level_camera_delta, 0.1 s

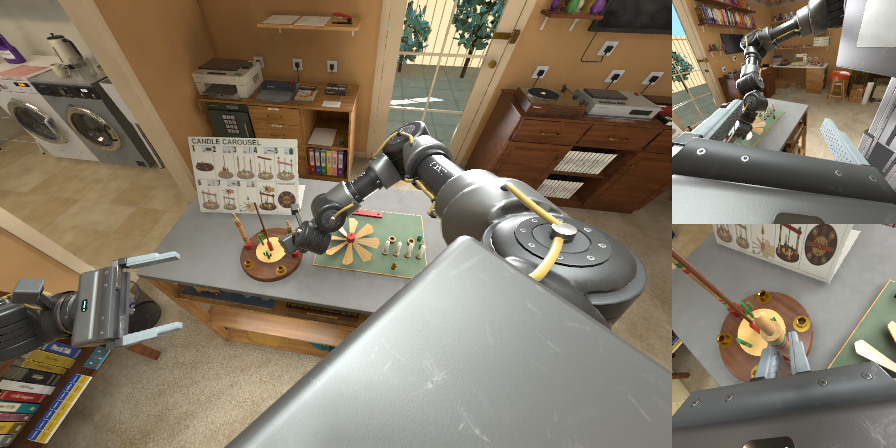R -150 641 482, -44 71 54, 78 0 63, 15. L -281 388 179, 95 7 31, 28 29 -92, 110. Base. Head -39 50. Camera 757, 0 76 64, 100 0 0

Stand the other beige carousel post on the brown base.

R500504500500500500494 L500500500 B500500500
